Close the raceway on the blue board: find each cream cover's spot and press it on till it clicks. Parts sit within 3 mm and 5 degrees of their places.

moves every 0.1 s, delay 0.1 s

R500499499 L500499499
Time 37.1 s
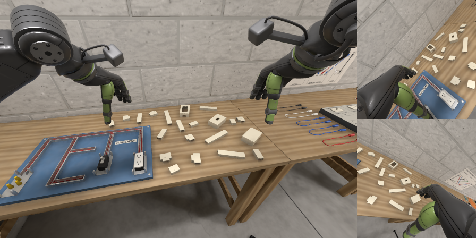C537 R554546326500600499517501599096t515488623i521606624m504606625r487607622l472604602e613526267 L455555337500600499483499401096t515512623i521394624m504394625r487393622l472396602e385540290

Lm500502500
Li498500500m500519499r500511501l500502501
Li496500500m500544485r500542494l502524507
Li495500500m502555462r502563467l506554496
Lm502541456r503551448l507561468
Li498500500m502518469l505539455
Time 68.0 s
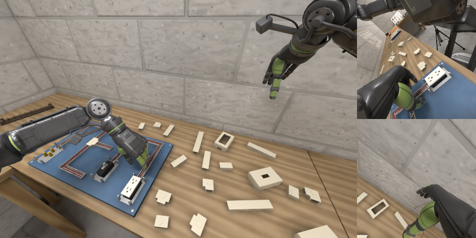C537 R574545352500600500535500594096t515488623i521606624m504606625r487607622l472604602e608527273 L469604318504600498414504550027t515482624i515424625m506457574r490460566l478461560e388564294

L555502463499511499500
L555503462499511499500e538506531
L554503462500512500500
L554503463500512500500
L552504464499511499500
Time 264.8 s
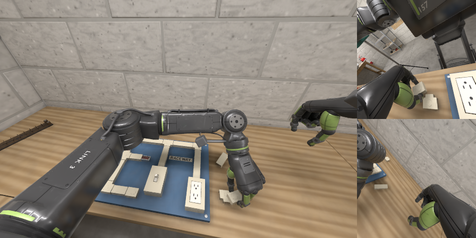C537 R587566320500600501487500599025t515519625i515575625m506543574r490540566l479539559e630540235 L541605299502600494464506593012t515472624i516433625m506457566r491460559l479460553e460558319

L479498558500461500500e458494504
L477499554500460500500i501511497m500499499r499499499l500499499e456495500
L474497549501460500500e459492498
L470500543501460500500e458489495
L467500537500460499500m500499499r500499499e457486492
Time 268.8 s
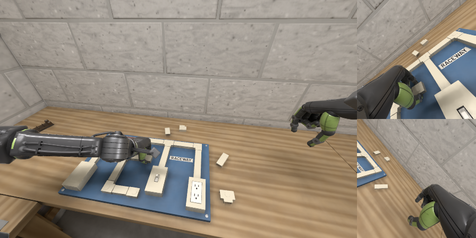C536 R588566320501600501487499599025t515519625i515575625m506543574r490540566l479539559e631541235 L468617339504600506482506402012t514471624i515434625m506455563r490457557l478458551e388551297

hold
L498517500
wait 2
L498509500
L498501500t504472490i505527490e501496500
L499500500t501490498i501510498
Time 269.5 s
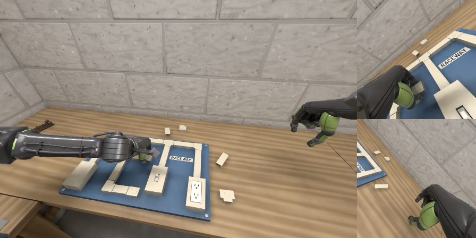C536 R588566320500600501487499599025t515519625i515575625m506543574r490540566l479539559e631541236 L467617339504600506483506402011t514470623i515433625m506455562r490457556l478459551e388551297

L499500500t499501500i499499500
L500499499t499502500i498497500
L499497499t499499499i500500499
L501489500t499500500i500499500
L506481501t500509500i500492500m500501502r500501502l500501501
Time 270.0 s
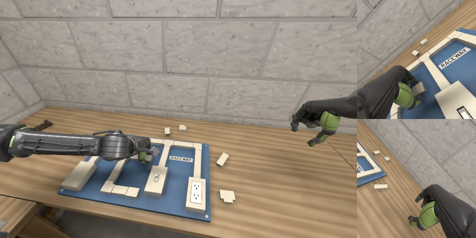C537 R588566320500600500487500599025t515519625i515575625m506543574r490540566l479539559e631541235 L467616338503600504483505402016t514474624i515431625m506455562r490457556l478459551e388549296

L525480503500502500500t501510500m500501507l501501504
L544484506500503500500t501508500i500495500m500502507r500503504l500501503e537486531
L556490508500503500500t501503500m500501507r500502507l501501505e550487537
L561494508500504500500t501500500m500500505l500500503e555492535
L562497504500504500500l500500503e556495530
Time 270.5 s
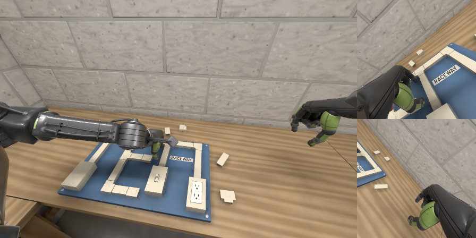C537 R588566320501600500487500599025t515519625i515575625m506543574r490540566l479539559e631541235 L484608341503600504479505402027t514483624i515424625m506457570r490460561l478460555e402543306

L561498499501504500500m500500502r500500502l500500502e559499525
L560499492501505500500e558499519
L558499485501506500500m500500501
L552499473501506500500l501500501
L546499461500506500500
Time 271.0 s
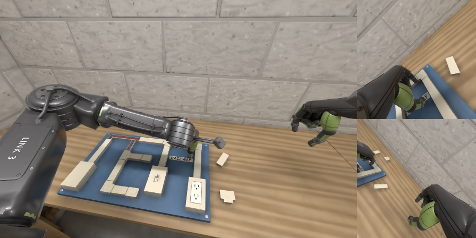C537 R588566320500600500487500599025t515519625i515575625m506543574r490540566l479539559e630541234 L520608337503600504469505405027t515482624i515424625m506457574r490460566l478460558e438542319

L535500452500506500500e543497501
L527500446500506500500l500501501
L519502445501505500500
L514505448500504500500
L508510463500503500500
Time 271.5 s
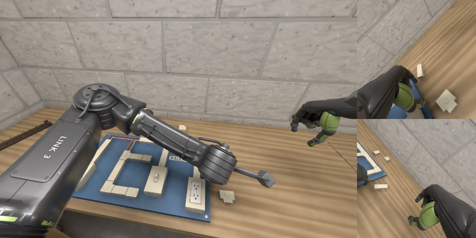C537 R588566320500600500487500599025t515519625i515575625m506543574r490540566l479539559e630541234 L535608313503600505461505408027t515482624i515424625m506457574r490460566l479461560e455542319

L503512479e516506498
L500509491e508503499
hold
hold
hold
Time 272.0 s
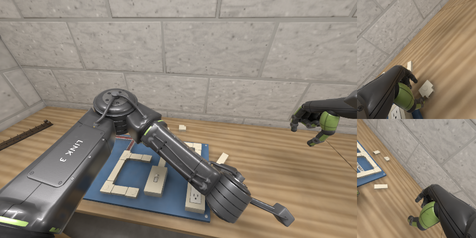C537 R588566320500600500487500599025t515519625i515575625m506543574r490540566l479539559e630541235 L537613303503600504458505409027t515482624i515424625m506457574r490460566l479461560e462545318

L499504500500501500500
L498510500
L498513500500501500500
L498512500t500495500i500505500
L499509500
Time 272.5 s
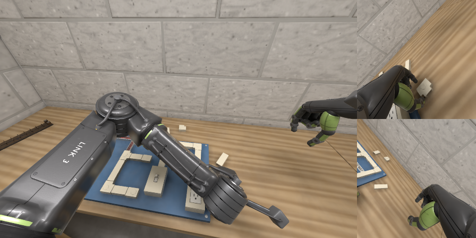C537 R588566320500600500487500599025t515519625i515575625m506543574r490540566l479539559e630541235 L537618303503600504457505410026t515482624i515425625m506457574r490460566l479461560e462548318

L499505499
L499502499t500497500i500504500
Lt500497500i500504500
Li500504500
Lt500497500i500504500
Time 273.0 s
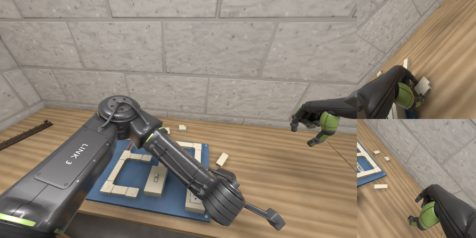C537 R588566320500600500487500599025t515519625i515575625m506543574r490540566l479539559e630541235 L537620303503600504457505410017t515476624i515431625m507457574r490460566l479461560e463549318

Lt500496500i500502500
Lt500498500i501502500
Lt500494499i501507499m500500498r500500498l500499498
Lt501490498i502512497m500500497r500500497l501500497
L499497499t501489498m500500497l501500497
L499489499t501487497i501512497m500500497r500500497l501499497
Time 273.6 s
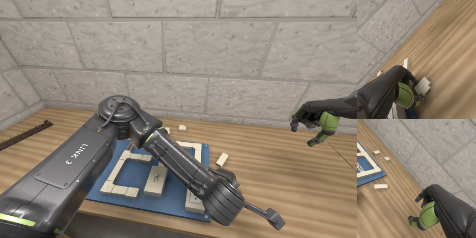C537 R588566320500600500487500599025t515519625i515575625m506543574r490540566l479539559e630541235 L537620303503600504457505410015t515475624i516434625m507457572r490460564l479461558e462549318

L497478500m500500497r500500497l501500497e494484500
L486469508m500500497l500500498e480479501
L473466517m500500497r500500497l500500498e462477502
L461472525e446483502
L453481530m500500497r500499497l500499498e438488498
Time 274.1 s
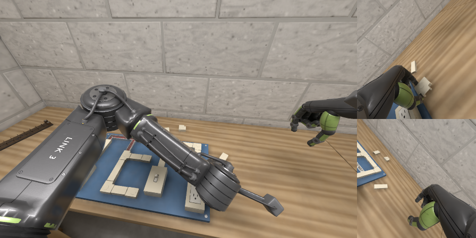C537 R588566320500600501487500599025t515519625i515575625m506543574r490540566l479539559e630541235 L529607308503600504457505410014t515474624i515434625m507456567r491460559l479460554e447540319

L449491533e433496494
L449498533500501500500m500500497l500499498e432502489
L449500533m500499498r499499499e436504483
L449500533e439504478
L448500534500500500500e442506474
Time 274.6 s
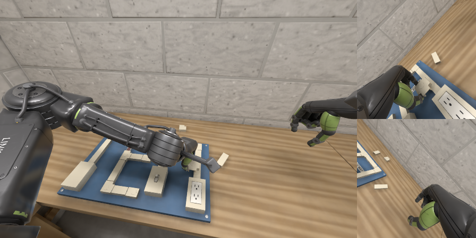C537 R588566320500600500487500599025t515519625i515575625m506543574r490540566l479539559e631541234 L504603326503600504456505410015t515474624i515434625m507456563r490459557l478459551e413540312

L448500534t502488497m500499499r500498499l500499499e449508472
L448500534e456508471
L448501534e460508470
L449500534500501500500e468507472
L449500533e473507474
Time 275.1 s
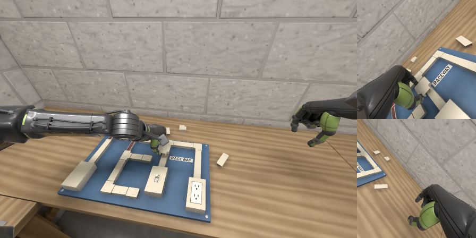C537 R588566320500600500487500599025t515519625i515575625m506543574r490540566l479539559e631541234 L479604344503600504456505410015t515474624i515434625m507455562r490457556l478458551e393543299

L449500533e479506478
L449501534e484506482
L451503532e489505487
L457506528501501500500
L471511519
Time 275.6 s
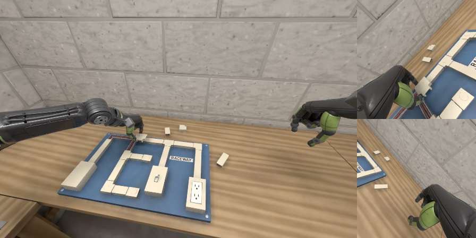C537 R588566320501600500487500599025t515519625i515575625m506543574r490540566l479539559e631541234 L450606364504600504455505411015t515474624i515433625m507455562r490457556l478458551e382547288

L486515509
L496510502
hold
hold
hold
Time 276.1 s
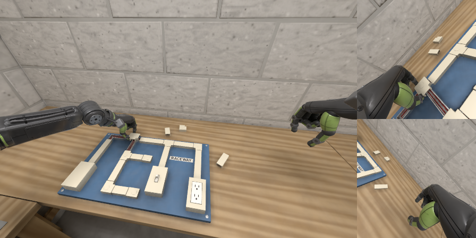C537 R588566320501600500487500599025t515519625i515575625m506543574r490540566l479539559e631541234 L444611368504600504455506411015t515474624i515433625m507455562r490457556l478458551e382549288

hold
hold
hold
L501499499
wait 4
L499500500499499500500
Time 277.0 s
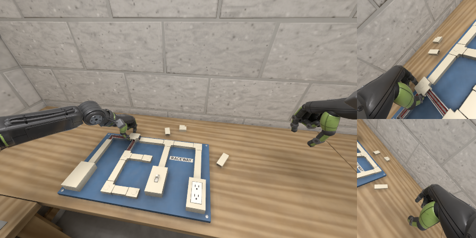C537 R588566320501600500487500599025t515519625i515575625m506543574r490540566l479539559e631541234 L445611368504600504455506411015t515474624i515433625m507455562r490457556l478458551e382549288

L499501500
L499502499
L499503499
L500504499
L500505499
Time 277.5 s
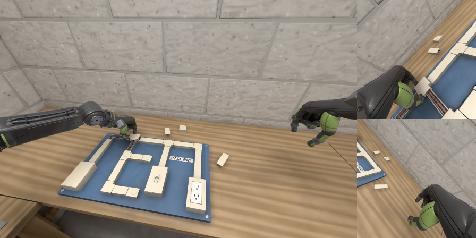C537 R588566320501600500487500599025t515519625i515575625m506543574r490540566l479539559e631541234 L444613368504600503455505411015t515474624i515433625m507455562r490457556l478458551e382549288

L500504499
L500502499
hold
hold
Lt500488497
Lt500485497i502515496m500500501l500500501
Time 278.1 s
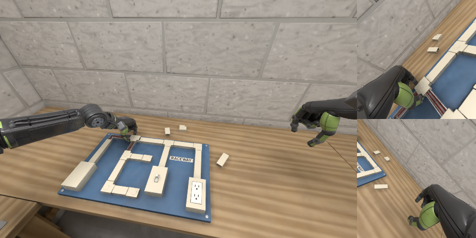C537 R588566320501600500487500599025t515519625i515575625m506543574r490540566l479539559e631541234 L445614368504600503455505411015t515474624i515433625m507455562r490457556l478458551e382550289

L499501500t501477493i504523492
L499503500501500499500t501481495i503519494
L499503499t501494499i501506499m500500499l500500499
L499502499t500501500i500498500m500500499l500500499
L500500499t500504500i500496500
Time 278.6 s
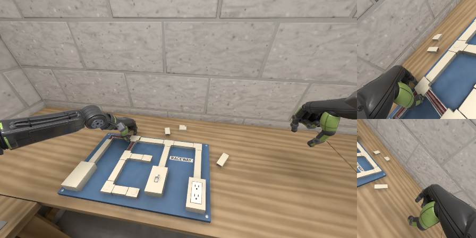C537 R588566320501600500487500599025t515519625i515575625m506543574r490540566l479539559e631541234 L444615368504600504455506411015t515474624i515434625m507455563r490457556l478458551e382551289

L500497499t500505500i500495500
L500491499t500507500i500492500m500501505r500502504l500500503
L501487500t500504500i500495500m500502507r500501504l501501504
L507490504m499501508r500502507l501502506
L513495508m499500506r500500504l501501503
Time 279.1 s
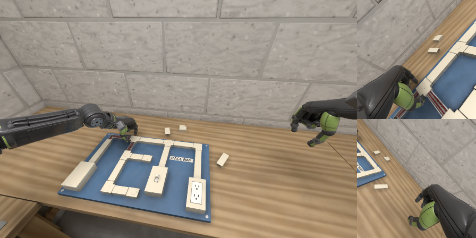C537 R588566320501600500487500599025t515519625i515575625m506543574r490540566l479539559e631541234 L445613368504600504456506411026t515481624i515425625m507456566r490458559l478458553e382550288

L516498511m500500505r500500503l501502504e513493515
L515499511m500500502r500500502e513496515
L509502506m500500502r500500502l501501503e508499509
L503506501r500500502l500500502
L499511499r500501501
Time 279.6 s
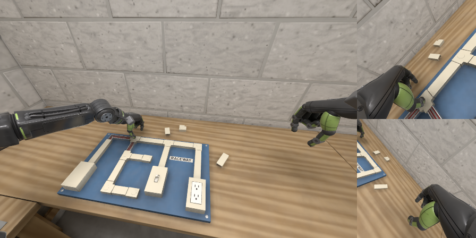C537 R588566320501600500487500599025t515519625i515575625m506543574r490540566l479539559e631541234 L451613373504600504455506411026t515482624i515425625m506457573r490459564l479461558e387548294

L498517498r500501501
L498518498
Lt501498500
hold
Lt502499501
